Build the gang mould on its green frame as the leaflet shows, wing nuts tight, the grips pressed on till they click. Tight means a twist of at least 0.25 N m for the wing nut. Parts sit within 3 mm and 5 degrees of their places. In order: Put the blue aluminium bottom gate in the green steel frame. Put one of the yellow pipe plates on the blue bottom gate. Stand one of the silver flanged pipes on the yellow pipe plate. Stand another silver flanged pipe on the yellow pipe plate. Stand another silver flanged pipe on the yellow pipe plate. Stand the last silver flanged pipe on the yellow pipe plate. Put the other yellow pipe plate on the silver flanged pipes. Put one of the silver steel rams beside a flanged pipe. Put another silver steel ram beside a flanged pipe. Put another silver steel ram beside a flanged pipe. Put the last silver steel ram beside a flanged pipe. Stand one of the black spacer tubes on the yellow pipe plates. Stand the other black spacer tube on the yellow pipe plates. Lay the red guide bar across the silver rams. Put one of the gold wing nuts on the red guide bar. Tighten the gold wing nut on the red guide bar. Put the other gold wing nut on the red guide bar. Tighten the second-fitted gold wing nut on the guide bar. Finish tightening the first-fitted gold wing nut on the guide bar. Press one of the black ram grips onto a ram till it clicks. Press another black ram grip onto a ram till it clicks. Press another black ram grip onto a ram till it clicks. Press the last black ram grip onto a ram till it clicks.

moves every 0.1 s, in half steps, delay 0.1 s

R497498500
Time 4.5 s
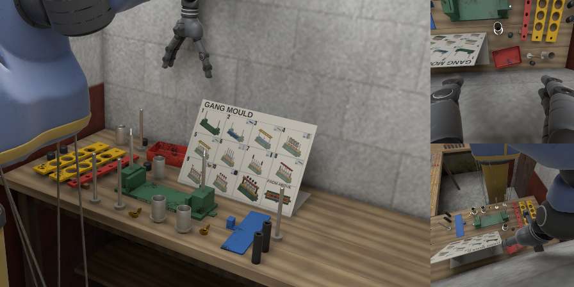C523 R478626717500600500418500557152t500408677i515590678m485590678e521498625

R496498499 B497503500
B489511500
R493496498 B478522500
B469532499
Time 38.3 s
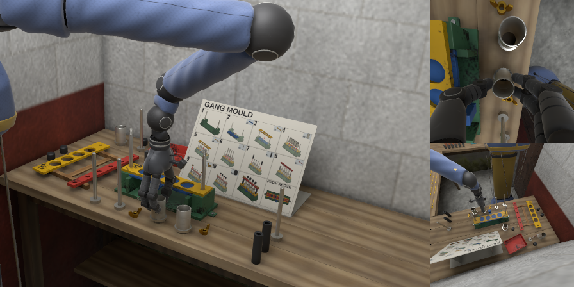C523 R465698604500600500452500412035t500470677i515528679m485528678e524553535

Rt500527489i500479493m500479493
hold
Rt500524491
hold
R497486500
R497468500e503478492
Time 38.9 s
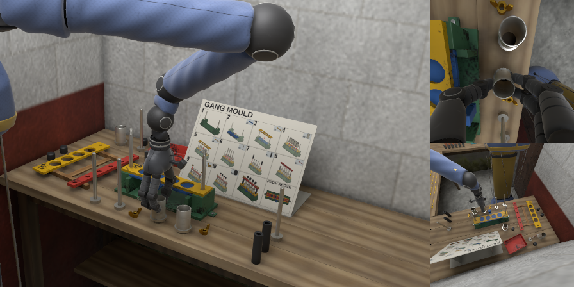C523 R465699604500600500452500412031t500473675i515527677m485527677e524553535

R496442504e504462490
R493416510
R487400524
R481398541499500501500
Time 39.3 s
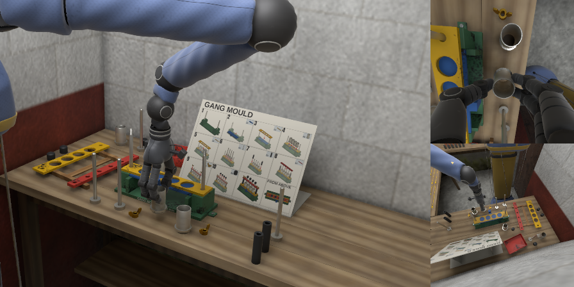C523 R465688605500600501452501412031t500473675i515527677m485527677e525547534

R475410563e494450554
R468430584e488458585
R462454601e482470604
R460478606
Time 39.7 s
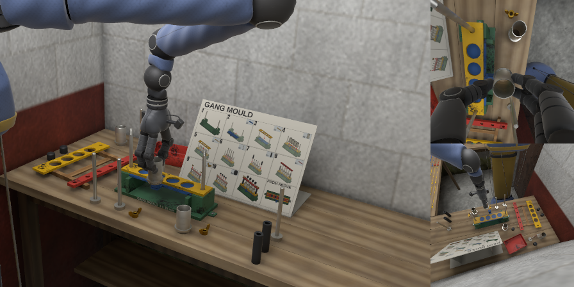C523 R461671617500600501452500412031t500473675i515527677m485527677e524536544

R461500603
R461516597500500500500
R468524579
R478522555
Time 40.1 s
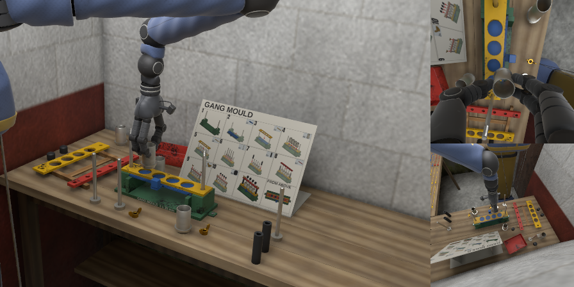C523 R453670638499600499452499412031t500473675i515527677m485527677e518537567

R487518530e490514527
R493514513e494510514
R494508506
R496500501500500500500
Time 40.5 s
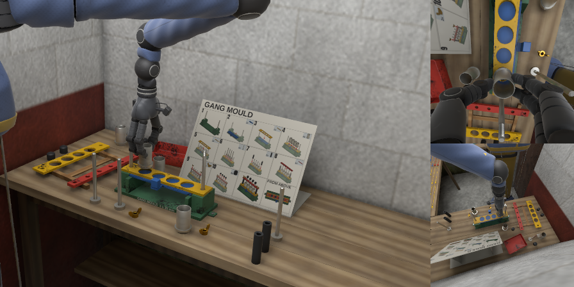C523 R450675647499600499452499412031t500473675i515527677m485527677e515540576

hold
hold
hold
R499500499501500501500
R499506499
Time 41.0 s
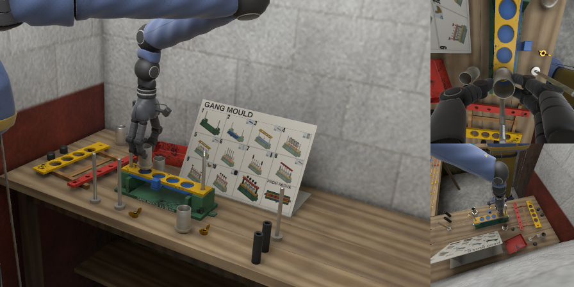C523 R450676647499600499452499412031t500473675i515527677m485527677e515540577

R499510499
R497512500
R497514500
R496512499
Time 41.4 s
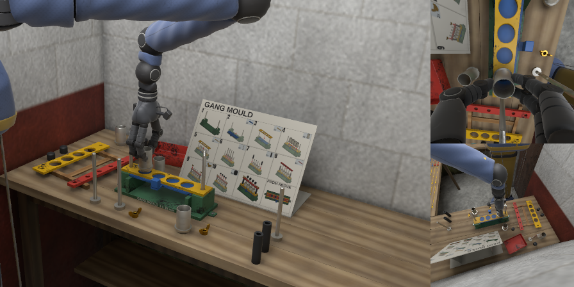C523 R450678647498600500452499412031t500473675i515527677m485527677e515542576

hold
R497498500
hold
hold
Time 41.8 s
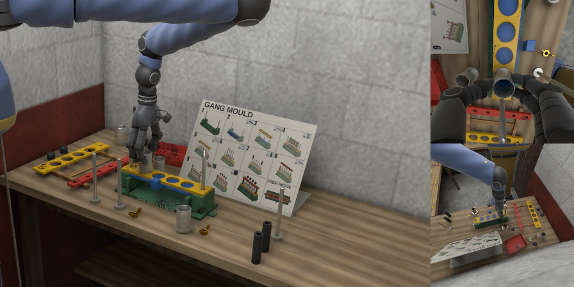C523 R450681647498600500452499412031t500473675i515527677m485527677e515543576

Rt500518494i500485496m500485496
Rt500506498i500495499m500495499
Rt500499500i500501500m500501500
Rt500498500i500502500m500502500
Rt500497500i500503500m500503500
Rt500497500i500504500m500504500
Rt500490500i500509500m500509500
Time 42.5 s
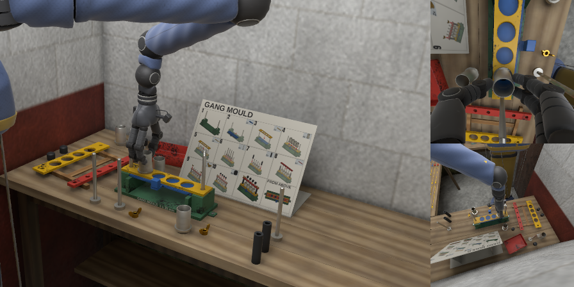C523 R450680647498600500452499412036t500470676i515529678m485529678e515543576

hold
hold
Rt500497501
R497494500
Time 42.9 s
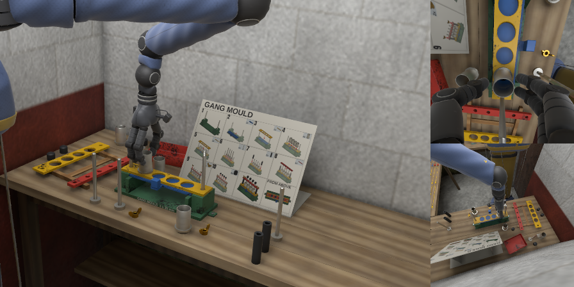C523 R450680647498600500452499412054t500461676i515537678m485538678e515543576

R497468500
R502442493
R519442462e519464448
R541462427e531470411
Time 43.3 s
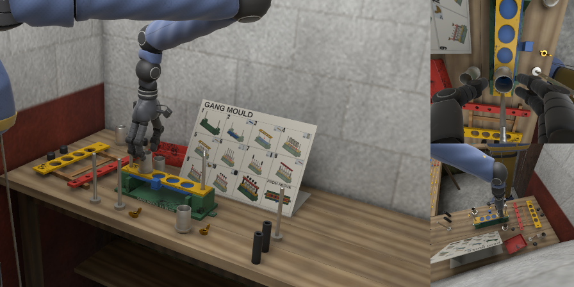C523 R450675647498600500452499412056t500460677i515538678m485538678e515540574

R555488404e535486387
R559510400
R559524400499500499500
R559528400
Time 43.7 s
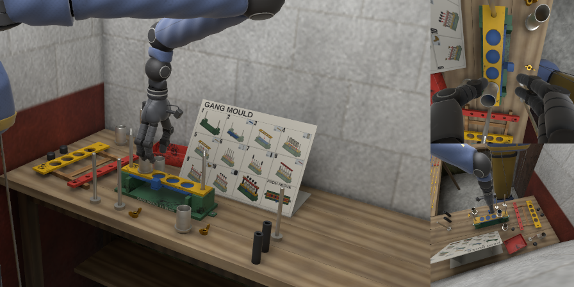C523 R461671629498600500452499412056t500460677i515538678m485538678e522536554

R558530402e516518379
R556532403e510514381
R556536403e506516383
R555536407e499532376
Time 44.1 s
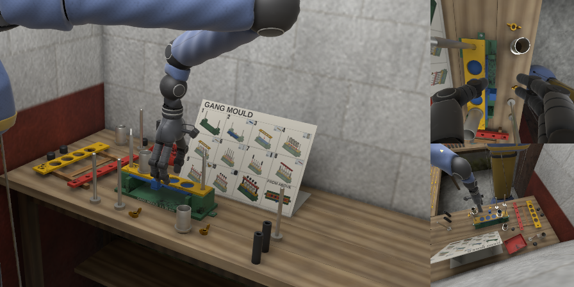C523 R474678609499600500452499412056t500460677i515538678m485538678e525540529

R545528423500500497500e496538387
R532520441e493530418
R516510471
hold
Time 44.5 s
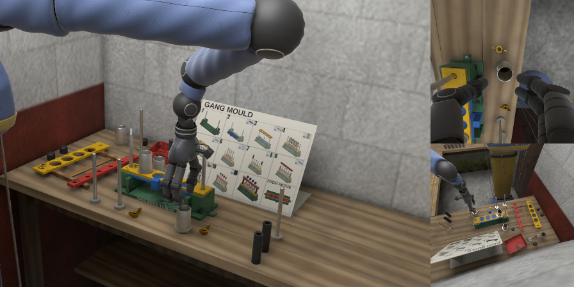C523 R484685592499600500453500412056t500460677i515538678m485538678e524546507

hold
hold
R496518499
R496540499
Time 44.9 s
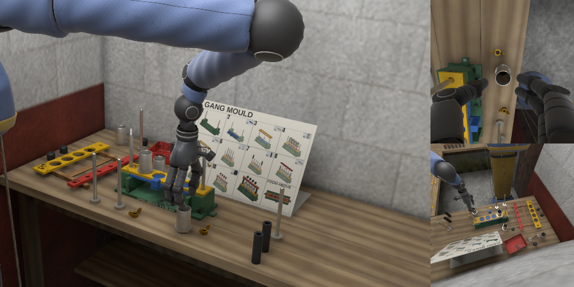C523 R485685591500600500452500412056t500460677i515538678m485538678e524546506

R497548500
R499540501
R497534500
R496526499
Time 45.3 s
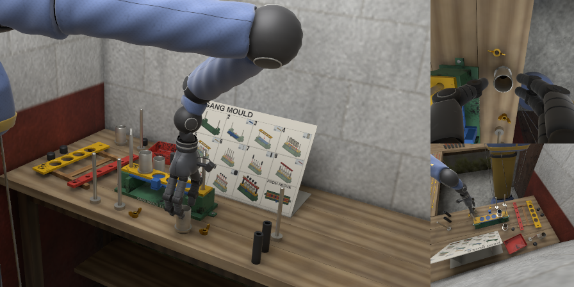C523 R485695591500600499452499412056t500460677i515538678m485538678e524551509

R497514500
hold
hold
hold
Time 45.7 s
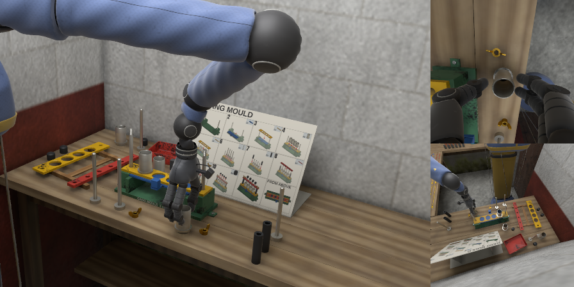C523 R485699591500600500452500412056t500460677i515538678m485538678e524553510

Rt500509500i500492500m500492500
Rt500513500i500488500m500488500
Rt500513500i500488500m500488500
Rt500502499i500498500m500498500
Rt500508497i500494498m500495498
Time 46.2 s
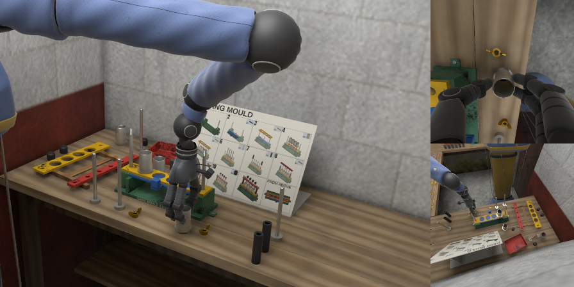C523 R485699591500600500452500412035t500471677i515529678m485529678e524553510

Rt500518493i500487496m500488496
Rt500527489i500479493m500480493
Ri500479493
Ri500479493m500481494
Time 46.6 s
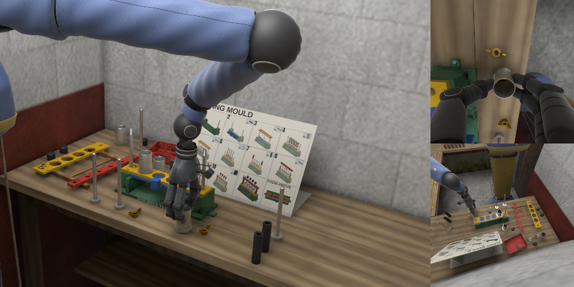C523 R485699591500600500452500412031t500474675i515528678m485527677e524553510

Rt500524491
R497486500e502490493
R496468501m500481494e502482490
R490444515e501478499
R480424534e504470516
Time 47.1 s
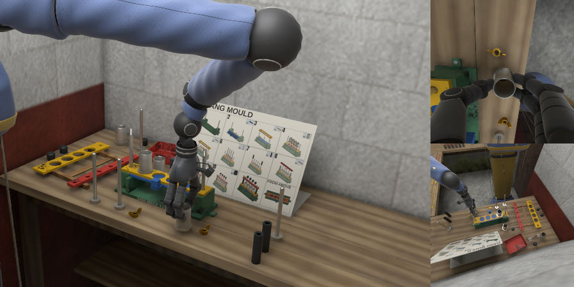C523 R485696591500600500452500412030t500474675i515528678m485527677e524551510

R470414558e505464545
R462418576
R458430589
R453440596
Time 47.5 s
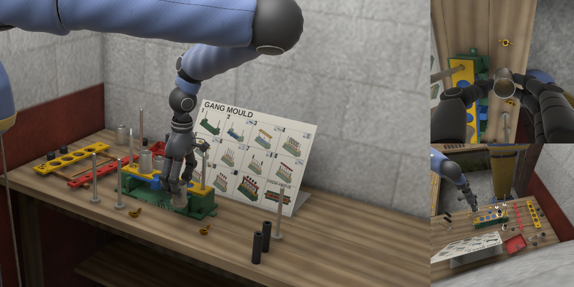C523 R479681602500600500452500412030t500474676i515528678m485527677e525544518

R452448597
R449456600
R449472600e483482612
R451492598e480490611
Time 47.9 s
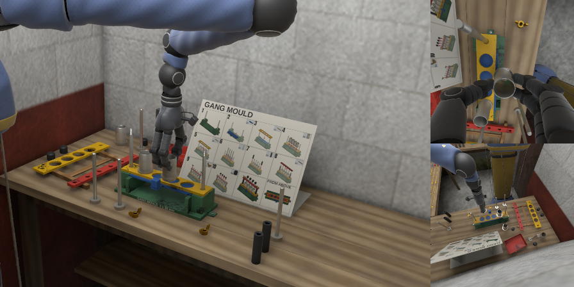C523 R470670622500600500452500412030t500474676i515528678m485527677e524541541

R459508582e482504587
R471522551
R487524524
R494522506
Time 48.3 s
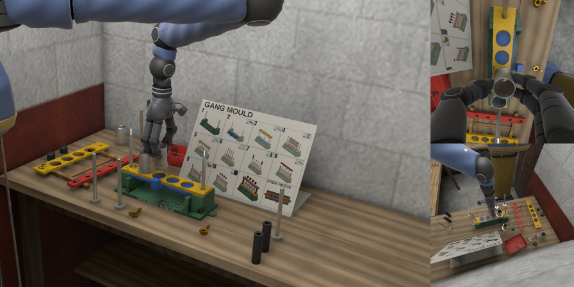C523 R462672639500600499452499412030t500474676i515528678m485527677e520541561

R497512500
hold
hold
hold
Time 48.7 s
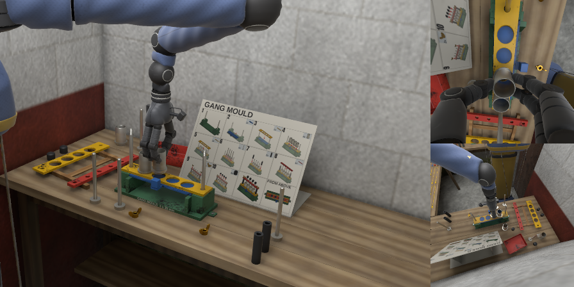C523 R462676640500600500452500412030t500474676i515528678m485527677e520543563

R496504501499500501500
R496512504
R496516504
R496514501
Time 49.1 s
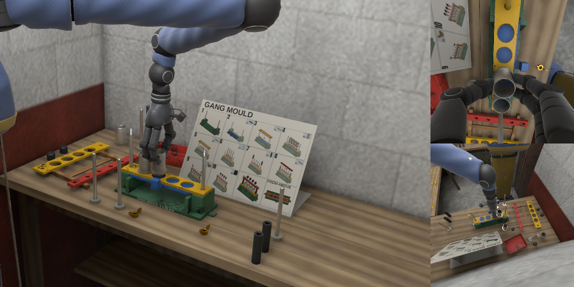C523 R461677641499600499452499412030t500474676i515528678m485527677e519544563

R496512499
R497510497
R497506500
R497500500
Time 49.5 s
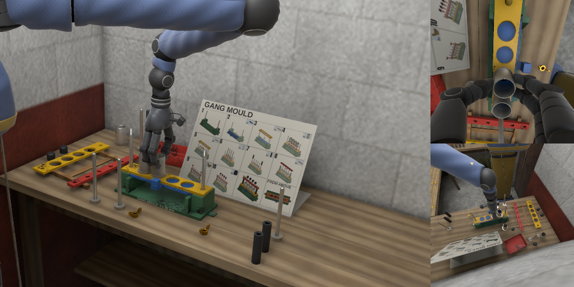C523 R461681641499600499452499412030t500474676i515528678m485527677e519547564

hold
Ri500478493
Rt500518494i500483495m500485496
Rt500506499i500494499m500495499
Rt500499500i500501500m500501500
R497498500t500498500i500502500m500502500
Rt500497500i500503500m500503500
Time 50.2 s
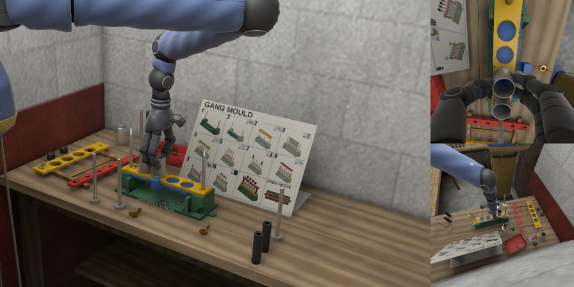C523 R461681641499600499452499412034t500472676i515529678m485528678e519547564

Rt500497500i500504500m500504500
Rt500489500i500510500m500511500
Ri500508500m500509500
Ri500505500m500506500
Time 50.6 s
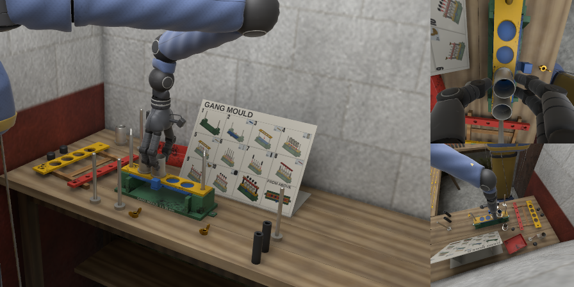C523 R461682641499600499452499412047t500465676i515536678m485535678e519547564

hold
R497492500
R497470500
R497446500e501466496
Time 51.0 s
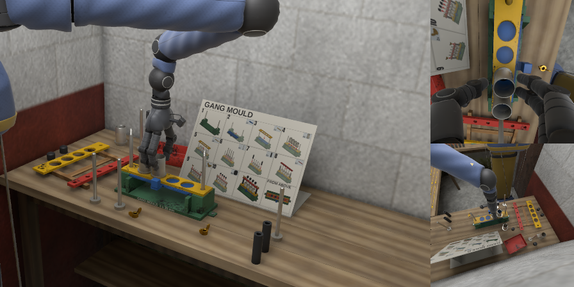C523 R461681641499600499452499412056t500460676i515539678m485538678e519547564

R496438507499496499500
R496446516499490499500
R493460532500480500500
R491472551500470500500
